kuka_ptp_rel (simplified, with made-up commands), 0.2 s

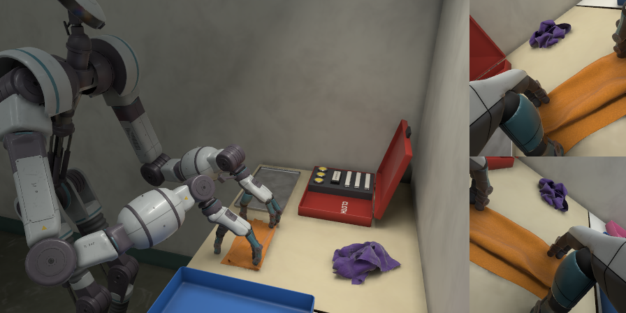R joints 46 30 -53 113 10 -83 56, 620 -41 21, -2 0 -100, 100 1 -2, 108, tips 21 -4 153, 30 121 155, 6 128 154. L joints 25 16 -14 115 6 -82 20, 632 175 23, -1 0 -100, -100 0 1, 86, tips 22 -6 153, 30 -110 155, 6 -114 155. Torso joints 511. Base. Camera 974 -1063 802, -30 87 -38, 94 33 0

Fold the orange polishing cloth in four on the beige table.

R: PTP_REL {A1 0.07, A2 0.05, A3 0.07, A4 0.37, A5 -0.02, A6 -0.32, A7 0.01}
R: GRIP(106.5)
R: SET_middle({middle_x -0.4, middle_y -2.9, middle_z 0.5})
L: PTP_REL {A1 0.12, A2 0.03, A3 0.05, A4 0.31, A5 0.09, A6 -0.40, A7 -0.01}
L: GRIP(85.6)
L: SET_middle({middle_x 0.2, middle_y 2.1, middle_z 0.4})
